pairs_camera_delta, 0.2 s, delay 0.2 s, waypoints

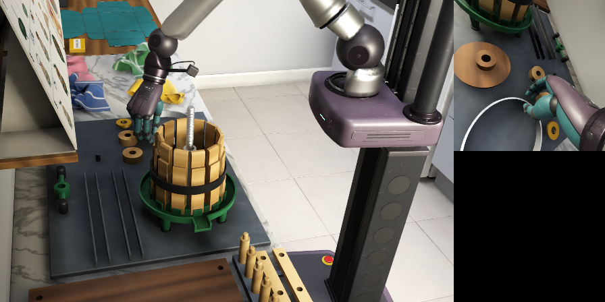R -196 -49 1435, 2 73 68, -46 61 -64, 18, tips 15 40 124, 21 72 125, 4 72 125, -10 41 58, -21 38 54. Base. Camera 791, 7 -84 -54

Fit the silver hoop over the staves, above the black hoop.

position x=-1 y=+6 z=+5 rotation rx=+0.0 ry=+0.0 rz=+0.0 grip=-1 thumb thumb_x=-1 thumb_y=+0 thumb_z=+0 index index_x=+0 index_y=+0 index_z=+0 middle middle_x=+1 middle_y=+0 middle_z=+0 ring ring_x=+0 ring_y=-1 ring_z=+0 little little_x=+0 little_y=+0 little_z=+0 | base forward=+0 left=+0 turn_left=+0.0
